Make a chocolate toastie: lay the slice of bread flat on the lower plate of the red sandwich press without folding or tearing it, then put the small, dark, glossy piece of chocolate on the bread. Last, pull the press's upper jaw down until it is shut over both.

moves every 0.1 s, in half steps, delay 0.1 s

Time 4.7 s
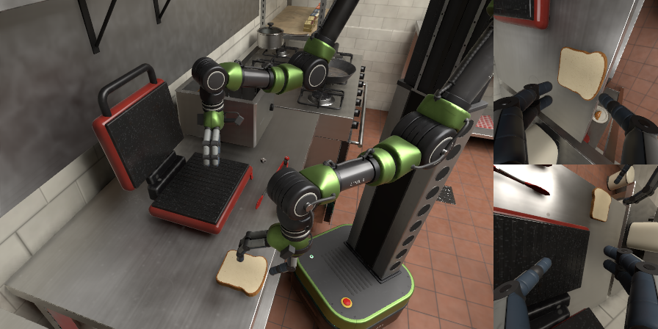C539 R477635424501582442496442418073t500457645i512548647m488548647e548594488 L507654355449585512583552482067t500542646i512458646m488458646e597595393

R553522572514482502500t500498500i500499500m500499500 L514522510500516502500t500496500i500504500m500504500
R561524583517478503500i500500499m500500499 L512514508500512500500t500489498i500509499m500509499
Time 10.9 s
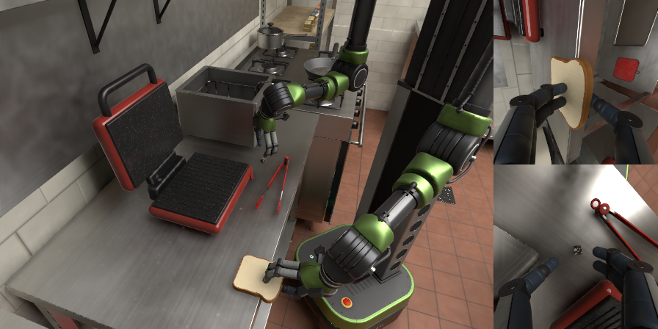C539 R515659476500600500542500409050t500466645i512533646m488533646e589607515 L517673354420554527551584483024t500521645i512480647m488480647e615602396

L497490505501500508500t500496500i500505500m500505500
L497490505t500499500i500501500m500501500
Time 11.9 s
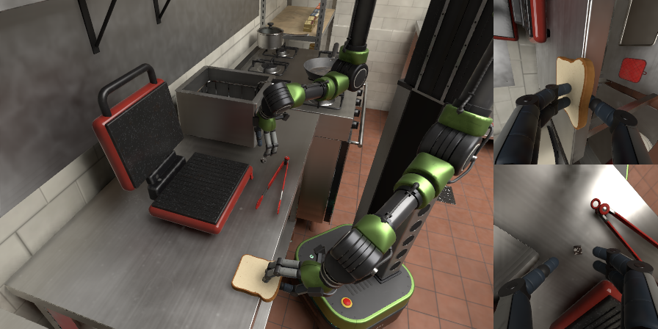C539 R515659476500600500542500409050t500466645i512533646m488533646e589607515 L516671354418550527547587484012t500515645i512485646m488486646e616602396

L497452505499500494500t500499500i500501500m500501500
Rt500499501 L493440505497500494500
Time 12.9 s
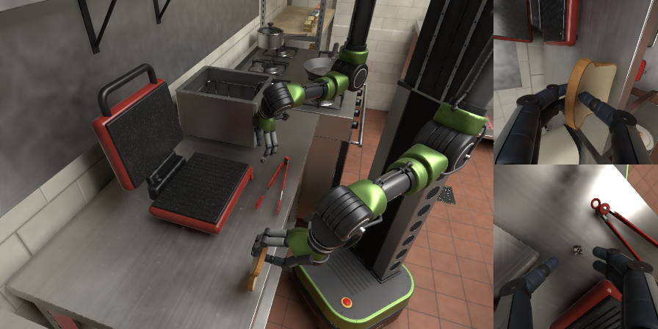C539 R515659476500600500542500409050t500466646i512533646m488533646e589607515 L508647357422556526553583482010t500514645i512487646m488487646e612601397

L485468509
L492482503
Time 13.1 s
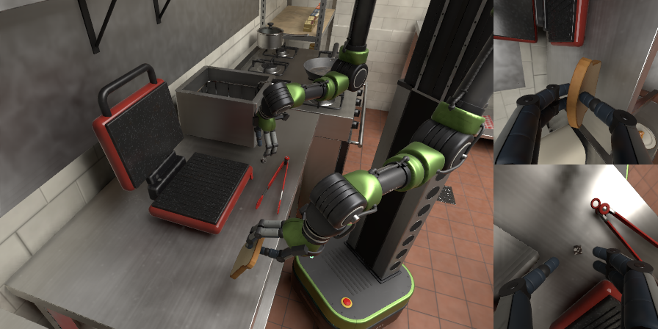C539 R515659476500600500542500409049t500466645i512533646m488533646e589607515 L505642358422557526554582481010t500514645i512487646m488487646e610601396

hold
hold
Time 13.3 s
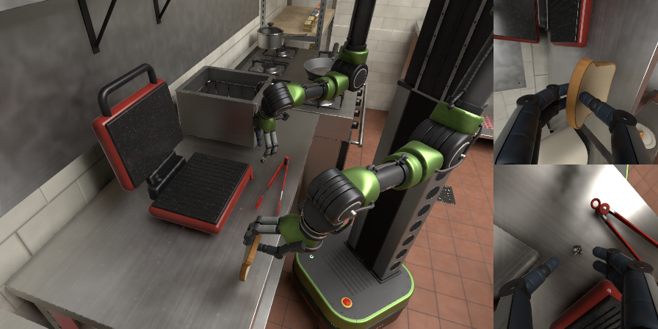C539 R515659476500600500542500409049t500467645i512533646m488533646e589607515 L504640358422557526554582482010t500514645i512487646m488487646e609600396

hold
hold
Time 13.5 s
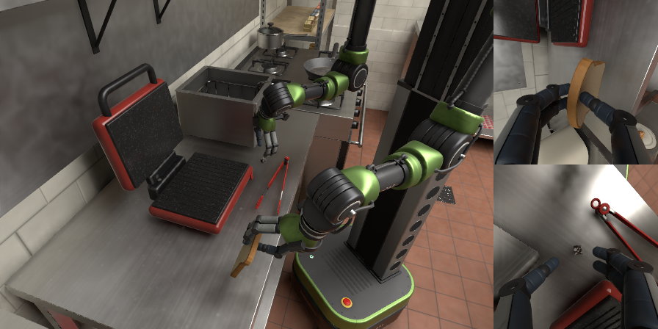C539 R515659476500600500542500409049t500467645i512533646m488533646e589607515 L504640358422557526554582482010t500514645i512487646m488487646e609600396

Rt500498500
hold
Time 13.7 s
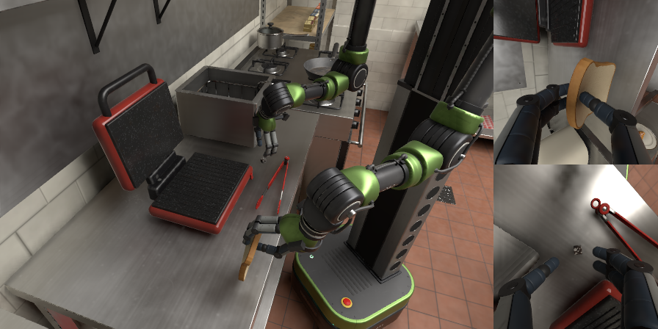C539 R515659476500600500542500409049t500467645i512533646m488533646e589607515 L504640358422557526554582482010t500514645i512487646m488487646e609600396

hold
hold
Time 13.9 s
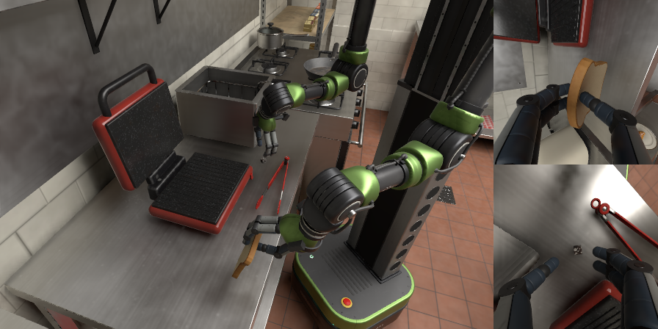C539 R515659476500600500542500409049t500466645i512533646m488533646e589607515 L504640358422557526554582482010t500514645i512487646m488487646e609600396

hold
L495488515
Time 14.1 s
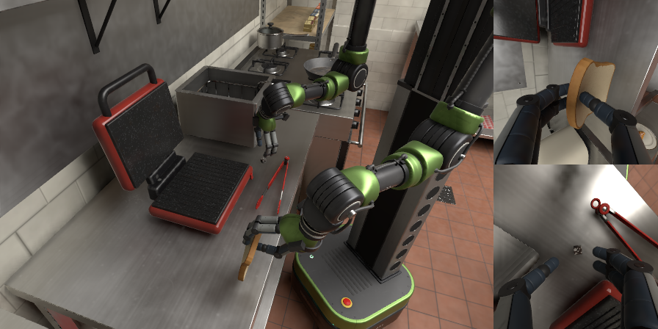C539 R515659476500600500542500409050t500466645i512533646m488533646e589607515 L504640358422557526554582482010t500514645i512487646m488487646e609600396

L485478533
L470462558
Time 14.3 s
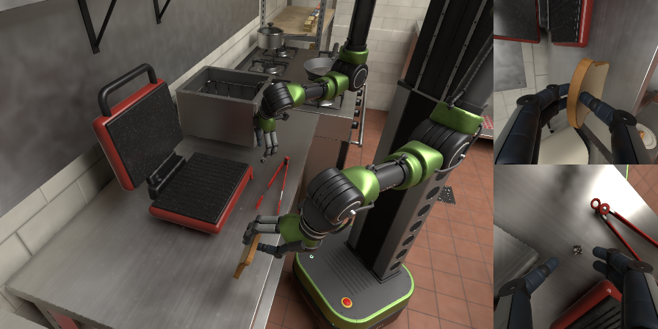C539 R515659476500600500542500409050t500466645i512533646m488533646e589607515 L504640358422557526554582482010t500514645i512487646m488487646e609600396

L457450581
L446442599
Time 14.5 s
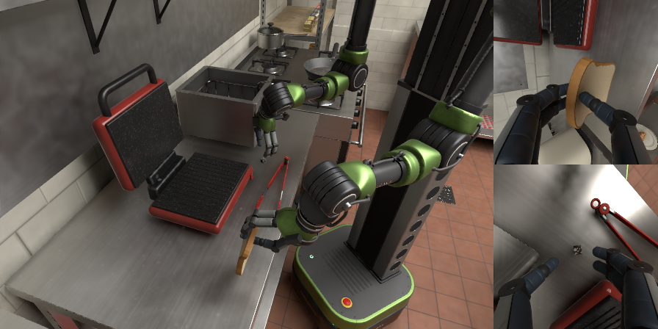C539 R515659476500600500542500409050t500466645i512533646m488533646e589607515 L502637362422557526554582482010t500514645i512487646m488487646e608600397

L440444610
L437456617
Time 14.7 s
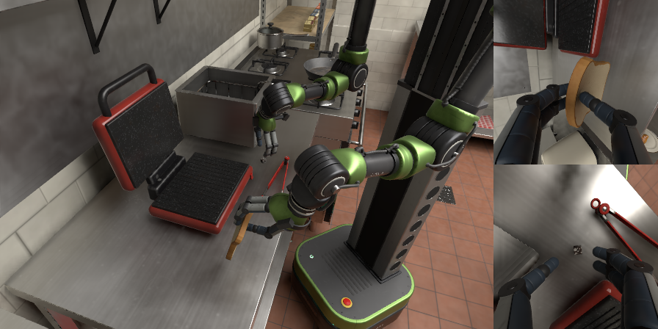C539 R515659476500600500542500409050t500466645i512533646m488533646e589607515 L498633369422557526554582481010t500514645i512487646m488487646e607600399

L434468621500502502500
L433482625
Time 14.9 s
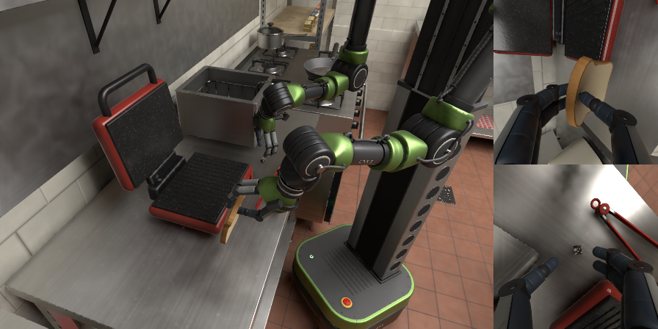C539 R515659476500600500542500409050t500466645i512533646m488533646e589607515 L492629378422557526554582481010t500514645i512487646m488487646e604600401

L431494628
L431500628
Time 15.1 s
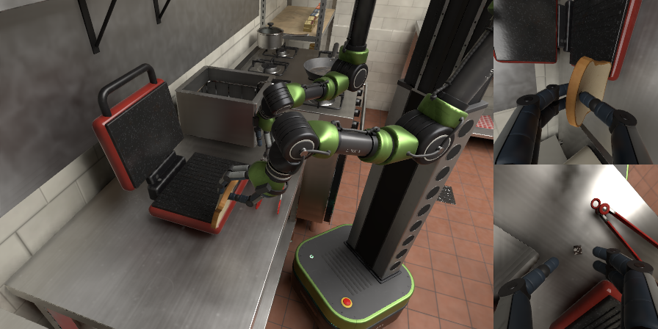C539 R515659476500600500542500409050t500466645i512533646m488533646e589607515 L487627388422557526554582481010t500514645i512487646m488487646e601599403

L433504625
Rt500498500 L434506623
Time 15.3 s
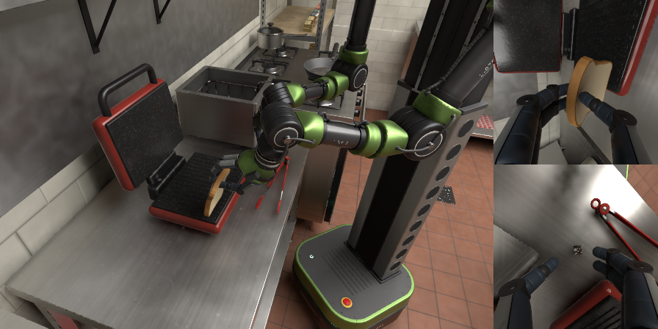C539 R515659476500600500542500409050t500466645i512533646m488533646e589607515 L481627398422557526554582481010t500514645i512487646m488487646e598598406

L439506616502502502500
L445508603
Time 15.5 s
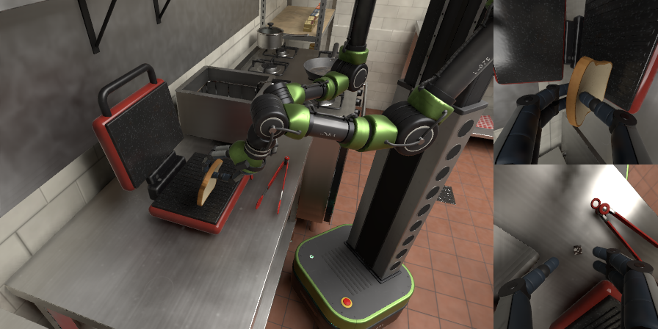C539 R515659476500600500542500409050t500466645i512533646m488533646e589607515 L476628408422557526554582481010t500514645i512487646m488487646e594596409

L455510589
L467522569
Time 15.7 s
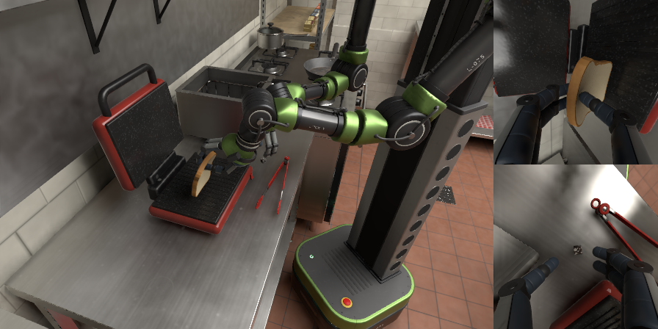C539 R515659476500600500542500409050t500466645i512533646m488533646e589607515 L471629416422556527553583481010t500514645i512487646m488487646e590594412

Rt500498500 L483532552
L503540528
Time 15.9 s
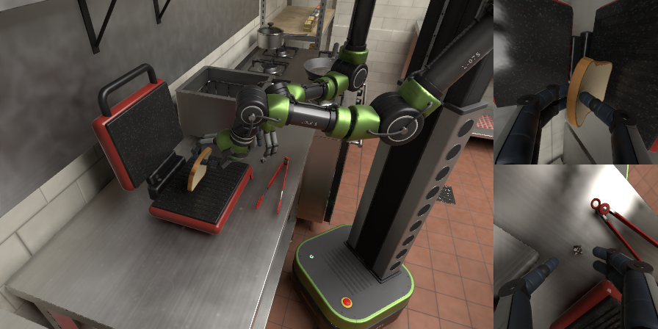C539 R515659476500600500542500409050t500466645i512533646m488533646e589607515 L467630423422556527553583482010t500514645i512487646m488487646e588593414

L520542509
L533540494
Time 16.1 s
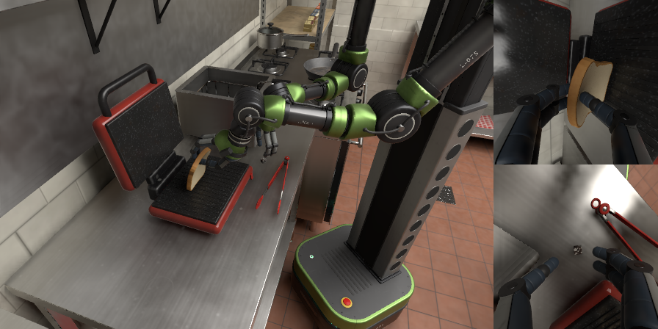C539 R515659476500600500542500409050t500466645i512533646m488533646e589607515 L466633426422556528553583482010t500514645i512487646m488487646e587592415

Rt500498500 L541536489498500498500
L542534487497500496500
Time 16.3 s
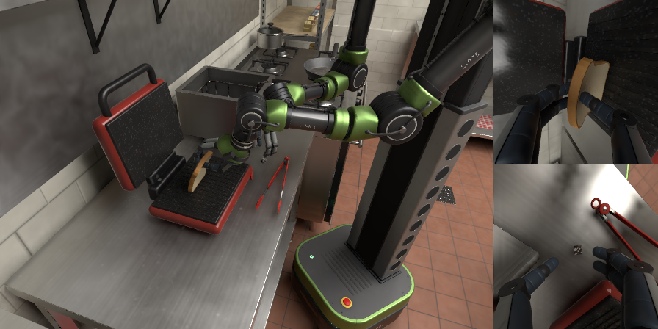C539 R515659476500600500542500409050t500466645i512533646m488533646e589607515 L469637425422556528553583482010t500514645i512487646m488487646e589594415

L538532487497500492500
L533532490496500490500
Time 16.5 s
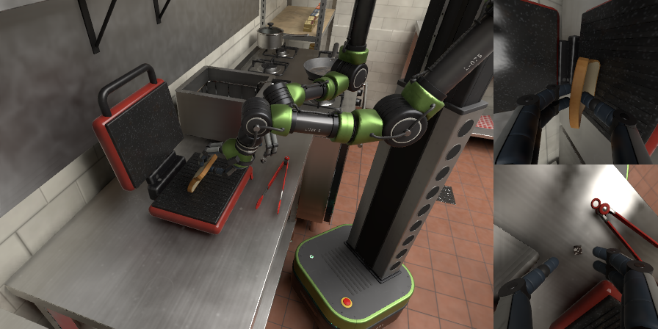C539 R515659476500600500542500409050t500466645i512533646m488533646e589607515 L472640424422557527554582481010t500514645i512487646m488487646e592595414

L527528491496500490500
L519520495
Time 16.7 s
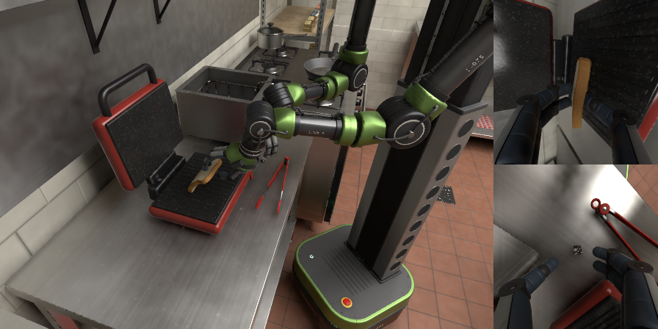C539 R515659476500600500542500409050t500466645i512533646m488533646e589607515 L475642423424559527556581480010t500514645i512487646m488487646e594596414

L512510498
L506504501500500498500
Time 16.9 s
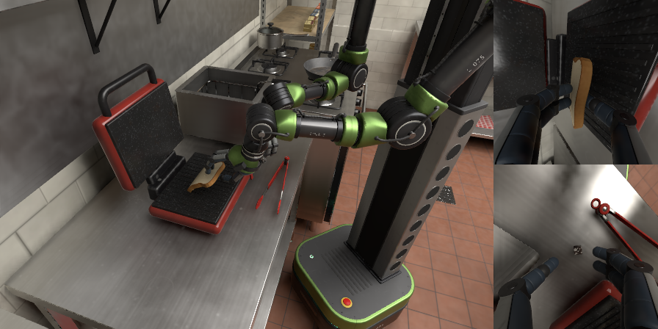C539 R515659476500600500542500409050t500466645i512533646m488533646e589607515 L476644423425561526557579480010t500514645i512487646m488487646e595597414

hold
L502498502
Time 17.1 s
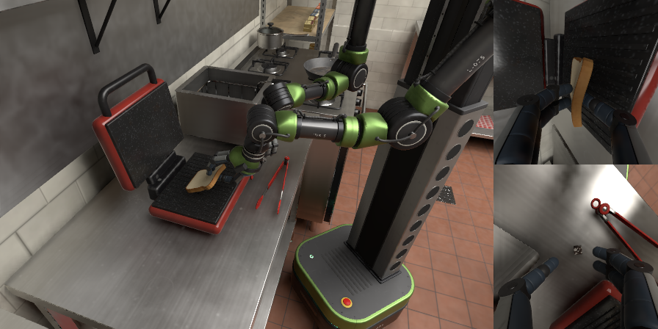C539 R515659476500600500542500409050t500466645i512533646m488533646e589607515 L477645422425561526558579480010t500514645i512487646m488487646e595597414

hold
hold
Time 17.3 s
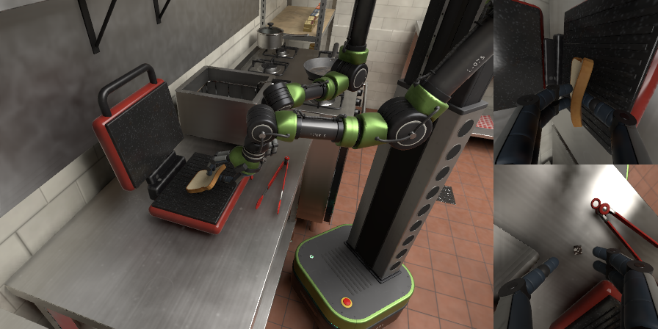C539 R515659476500600500542500409050t500466645i512533646m488533646e589607515 L477645422426562526558579480010t500514645i512487646m488487646e595597414

L500496502
L500494502t500501500i500499500m500499500
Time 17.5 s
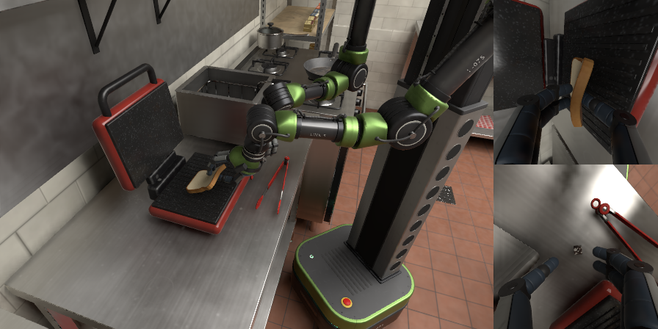C539 R515659476500600500542500409050t500466645i512533646m488533646e589607515 L477645422426562526558579480010t500514645i512487646m488487646e595597414

L500492502t500504501i500497501m500497501
L502490502t500506501i500495501m500495501
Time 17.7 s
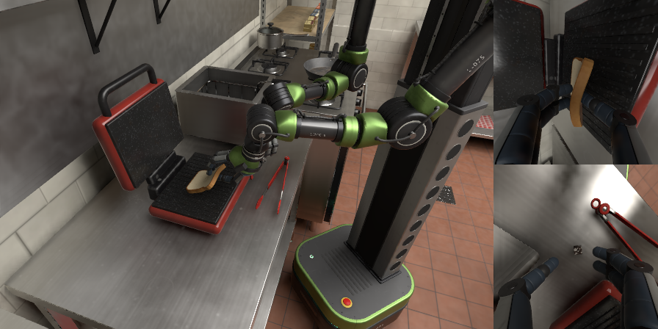C539 R515659476500600500542500409050t500466645i512533646m488533646e589607515 L477645423426562526558579480010t500514645i512487646m488487646e595597414

L510490498t500506500i500494500m500494500
L519490495t500503500i500496500m500496500
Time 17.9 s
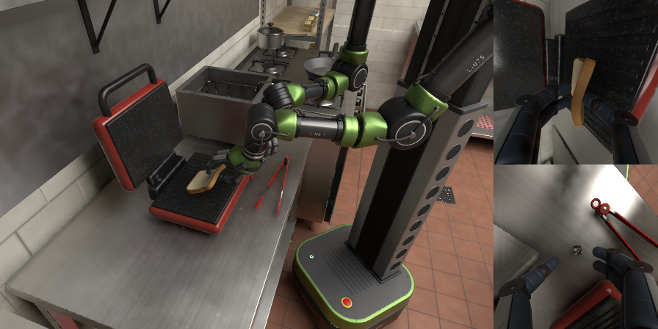C539 R515659476500600500542500409050t500466645i512533646m488533646e589607515 L477644423426562526558579480016t500517646i512485647m488485647e594596414

L529490491t500504500i500495500m500495500
L538488487t500504500i500496500m500496500
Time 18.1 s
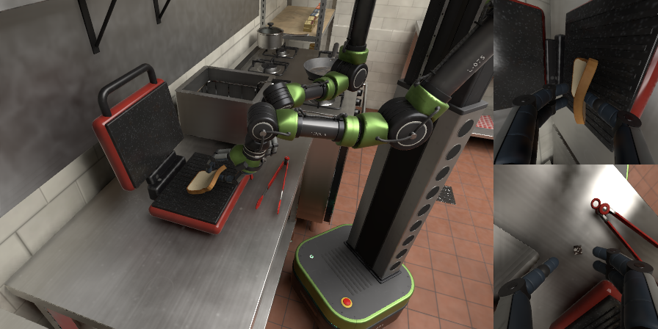C539 R515659476500600500542500409050t500466645i512533646m488533646e589607515 L478644422426562526558579480022t500520645i512481646m488481646e595597414

L550484483i500496500m500496500
L561476479t500503500i500496500m500496500
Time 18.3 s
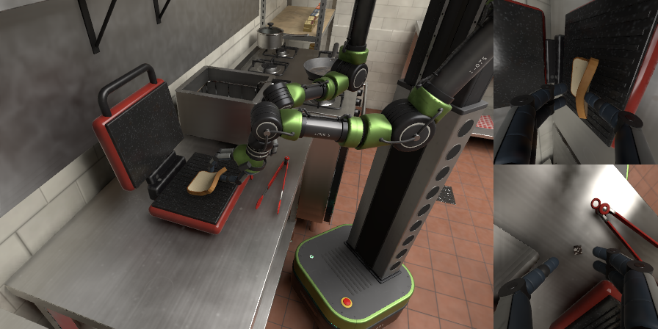C539 R515659476500600500542500409050t500466645i512533646m488533646e589607515 L480643421426562526558579480027t500523646i512479647m488479647e598598414

L579462474t500503500i500496500m500496500
L594448467t500504500i500496500m500496500
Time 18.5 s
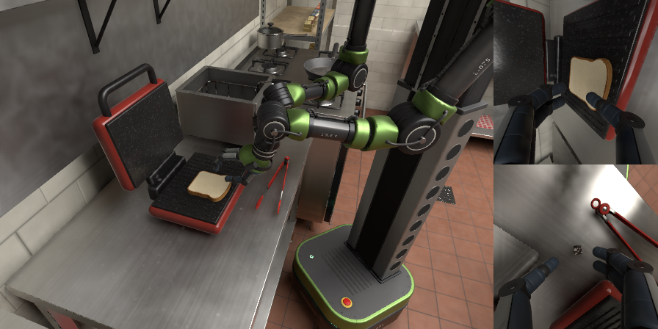C539 R515659476500600500542500409050t500466645i512533646m488533646e589607515 L485641420426562526558579480031t500524646i512477647m488477647e602600413

L606446457500498500500
L612450444500494500500t500502500i500498500m500498500
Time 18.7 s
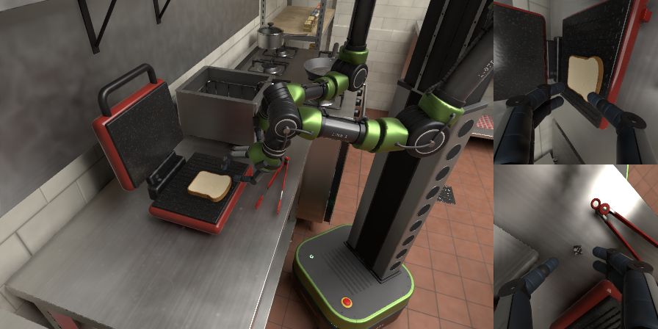C539 R515659476500600500542500409050t500466645i512533646m488533646e589607515 L492638417426562526558579480035t500527646i512474647m488474647e608602413

L612462432500490498500
L610474420500486498500t500501500m500499500
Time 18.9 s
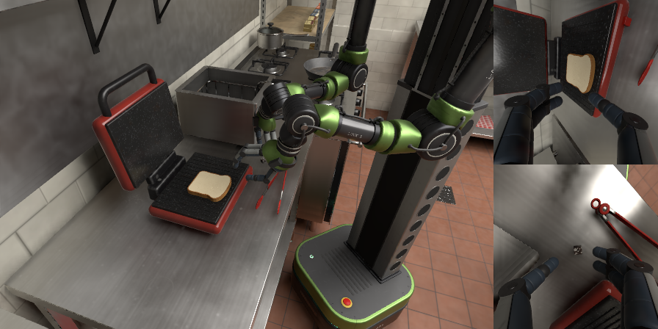C539 R515659476500600500542500409050t500466645i512533646m488533646e589607515 L500633413425562525558579480038t500528646i512473647m488473647e615604413

L604486411500482498500
L601494405500480498500
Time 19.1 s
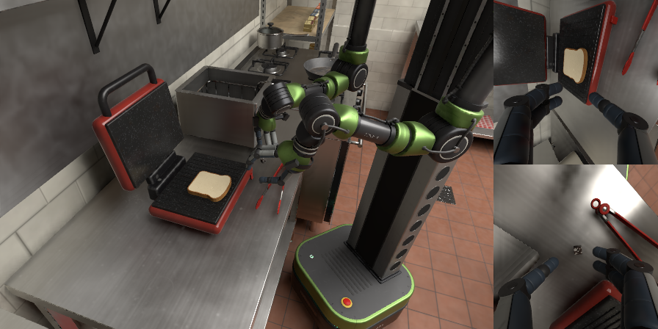C539 R515659476500600500542500409050t500466645i512533646m488533646e589607515 L509631407425562523559578482039t500529646i512473647m488473647e622606413

L599500402499478496500
L596504400499478496500
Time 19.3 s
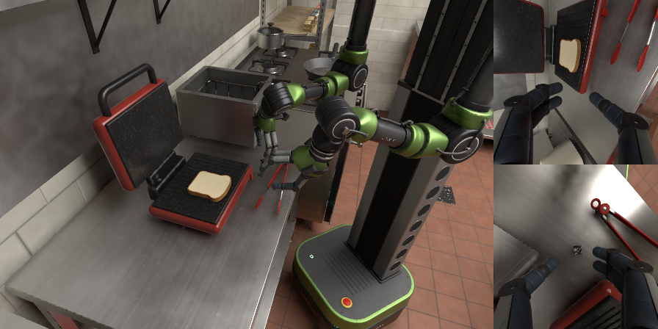C539 R515659476500600500542500409050t500466645i512533646m488533646e589607515 L517630399424562519561578485040t500529646i512473647m488472647e629606413

L596506400497478496500
L594506398497478496500
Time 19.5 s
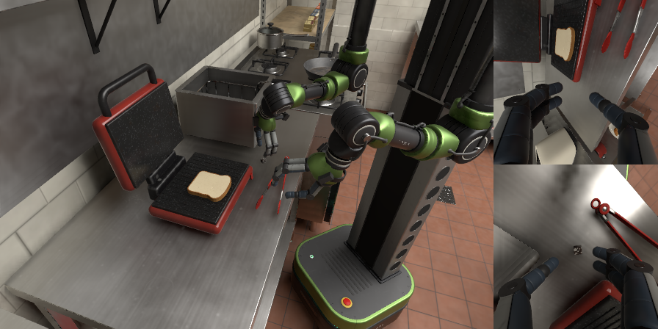C539 R515659476500600500542500409050t500466645i512533646m488533646e589607515 L525631391424563514562577489040t500529646i512473647m488472647e634607414

L594504398497478496500
L594504398499476496500
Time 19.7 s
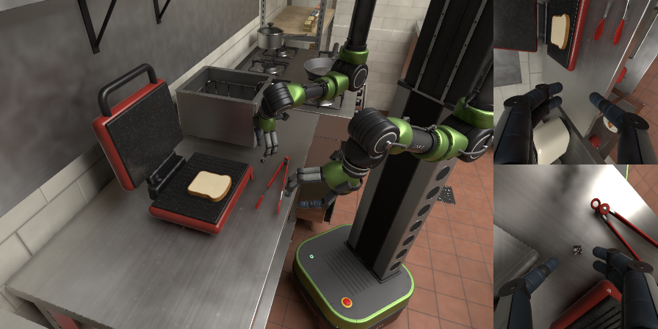C539 R515659476500600500542500409050t500466645i512533646m488533646e589607515 L532631382424564510563577492040t500529646i512473647m488472647e638607415

L596506400499476496500
L596506400499476496500
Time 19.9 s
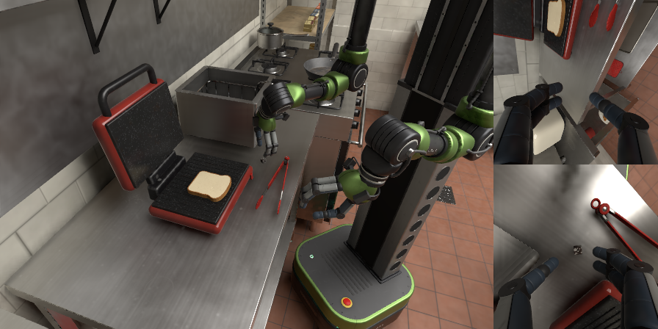C539 R515659476500600500542500409050t500466645i512533646m488533646e589607515 L540632374424565505564576496040t500529646i512473647m488472647e640607417

L596506400499478496500
L594506400499478496500
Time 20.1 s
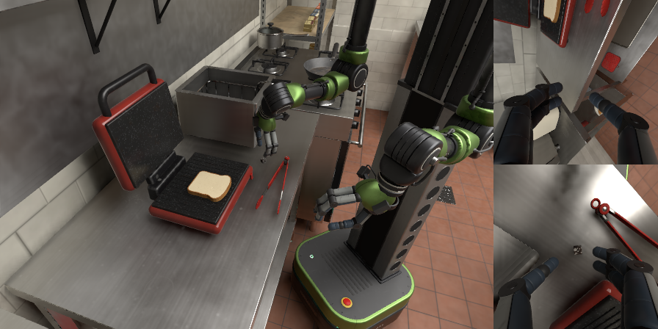C539 R515659476500600500542500409050t500466645i512533646m488533646e589607515 L547632366424565500565576500040t500529646i512473647m488472647e642607419

L591506403500478498500
L583504408500478498500
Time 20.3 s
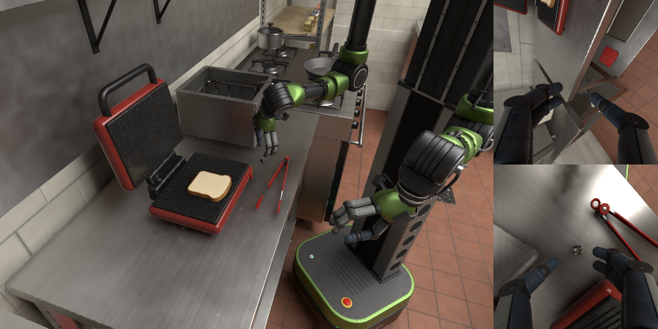C539 R515659476500600500542500409050t500466645i512533646m488533646e589607515 L555633357425566496566575504040t500529646i512473647m488472647e642607420

L570504425500482498500
Rt500499500 L553502444497488496500
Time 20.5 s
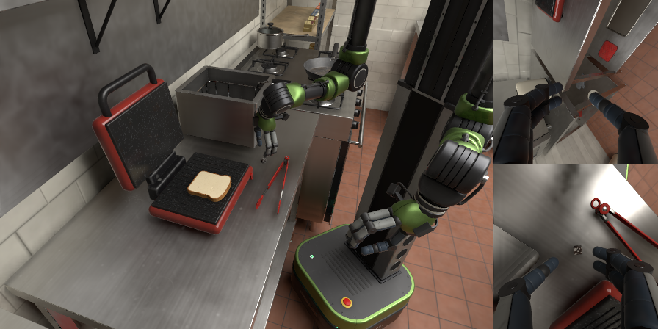C539 R515659476500600500542500409050t500466645i512533646m488533646e589607515 L562633350425566492565575508040t500529646i512473647m488472647e641607420

L533502468498492498500
hold
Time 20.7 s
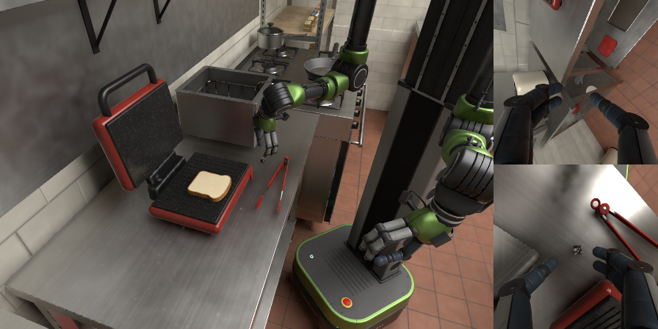C539 R515659476500600500542500409050t500466645i512533646m488533646e589607515 L566633344426566489566575511040t500529646i512473647m488472647e640607419

hold
hold
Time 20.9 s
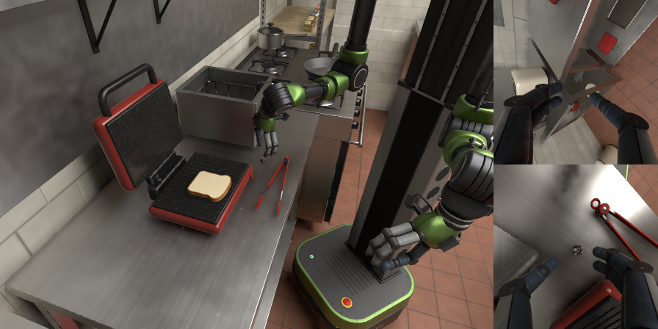C539 R515659476500600500542500409050t500466645i512533646m488533646e589607515 L568634342426567487566575512040t500529646i512473647m488472647e640607419

hold
R500506502t500500501
R500514500t500504500i500498500m500498500
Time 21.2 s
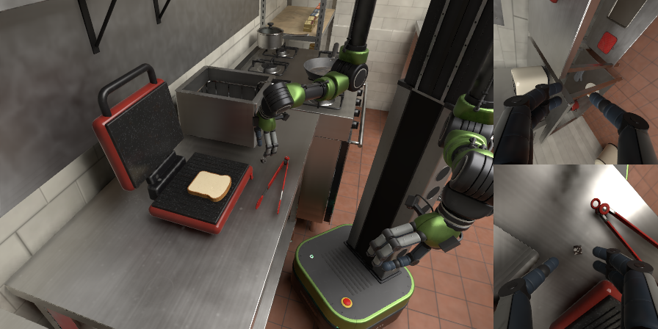C539 R515659476500600500542500409050t500466645i512533646m488533646e589607515 L568634342427567487566575512040t500529646i512473647m488472647e640607419

R502522498500498500500t500506499i500496500m500496500
R502524498
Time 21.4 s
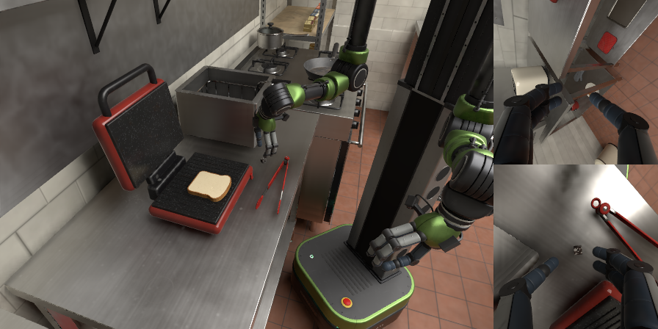C539 R515660476500600500542500409049t500466646i512533646m488533646e589607515 L568634342427567487566575512040t500529646i512473647m488472647e640607419

R501524496t500505499i500495500m500495500
R501524496t500504500i500495500m500495500
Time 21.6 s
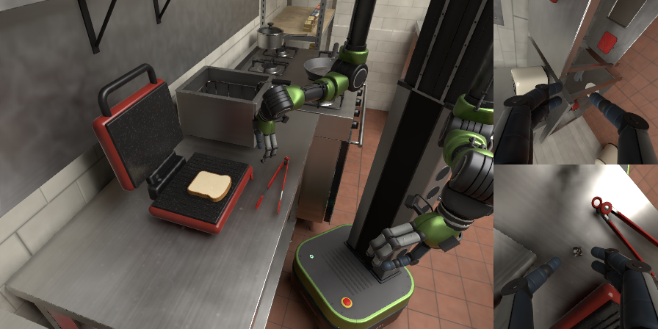C539 R515662475500600500543500410042t500470645i512530646m488530646e589607514 L568634342427567487566575512040t500529646i512473647m488472647e640607419

R502526498
R502526498500498500500t500501500i500499500m500499500
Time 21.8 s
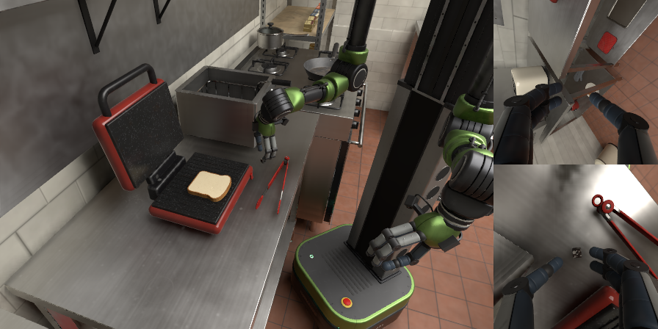C539 R515664475500600500543500410037t500473645i512527646m488527646e588607514 L568634342427567487566575512040t500529646i512473647m488472647e640607419

R502528500t500505499i500496499m500496499
R502526500t500500501i500499500m500499500
